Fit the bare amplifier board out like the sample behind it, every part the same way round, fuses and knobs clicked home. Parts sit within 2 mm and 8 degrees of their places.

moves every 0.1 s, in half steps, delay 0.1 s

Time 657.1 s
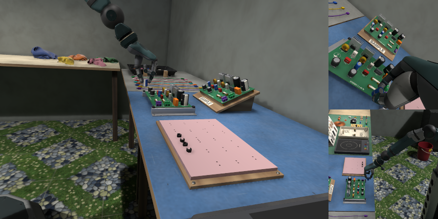C519 R488529431502600503599498511004t515533625i516560626m507544566e391422412

B515499489
B522499488
B528499488
B533499486
B539499484
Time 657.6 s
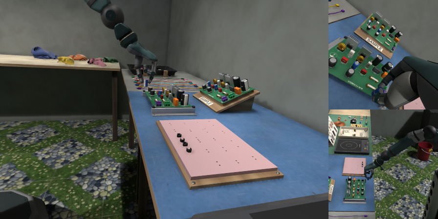C519 R488529431502600503600498505004t515533625i516560626m507544566e390423419

B544499480
R500498500 B549499477
B553499474
B558499471
B562499468
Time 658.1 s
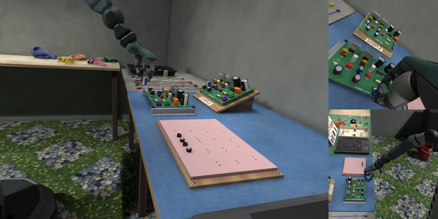C519 R487529438502600502600498495004t515533625i516560626m507544566e388423433

B566499465
B569499462
R500500500 B571498460
B572498457
B574498457
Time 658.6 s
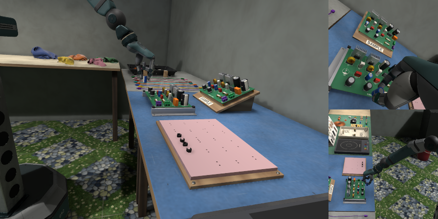C519 R486529449502600502598498481004t515533625i516560626m507544566e387423457

B575498456
R500500500 B576497454
B576497454
Rt502506498i500495499 B575497456
B573497458
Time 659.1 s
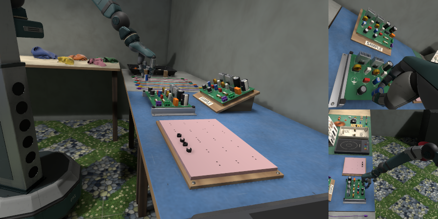C519 R487529460503600502594498466004t515533625i516560626m507544566e391422484

B572497458
B570497460
B567498461
B564498463
Rt499505499i501494498 B560498465
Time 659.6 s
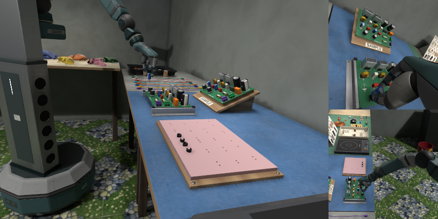C519 R489529470503600501588498452003t517534624i515560626m507544566e398422509

B556498466
B552498470
R500500500 B547499473
B542499477
B537499479
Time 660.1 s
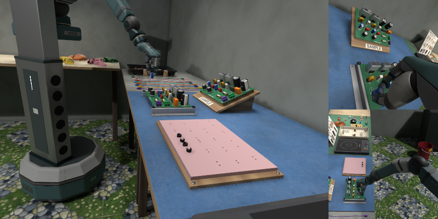C519 R492529477503600501582498442004t516533624i516560626m507544566e406422527

B531499481
R501500502 B524499486
B518499490
R499500498 B512499493
R499500498 B506499496
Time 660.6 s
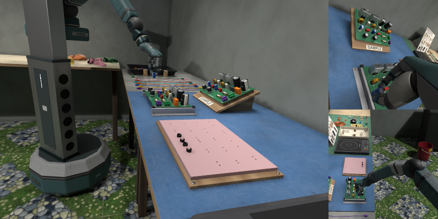C519 R494529481503600501578498438004t516533624i516560626m507544566e412422537

hold
hold
hold
hold
hold
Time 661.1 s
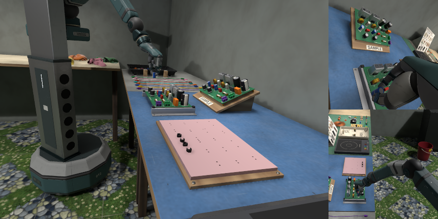C519 R494529481503600501578498438004t516533624i516560626m507544566e412423537

hold
hold
hold
R502500493
R505500484
R510500467501502502500
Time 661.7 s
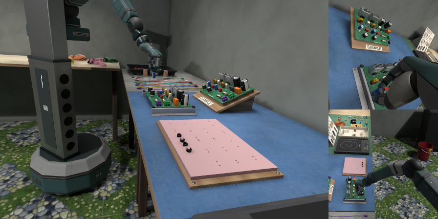C519 R494529480503600501578498438004t516533624i516560626m507544566e412424536

R515504455501504502500
R517518450
R516536453500504500500
R511548469
R503550489
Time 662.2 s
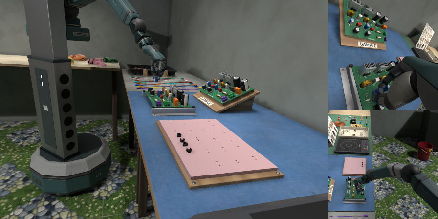C519 R498534468502600501576500435004t516533624i516560626m507544566e414439531

R500538500
R500524500
R500514500t499505498
R500506500
hold
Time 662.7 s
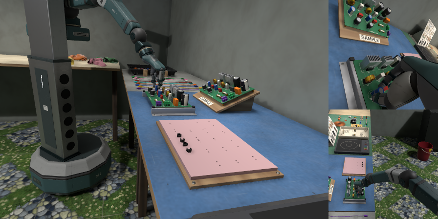C519 R498542468502600501576499435004t516533624i516560626m507544566e414444531

hold
hold
R501502502499502496500
R499502503498504492500
R499502503
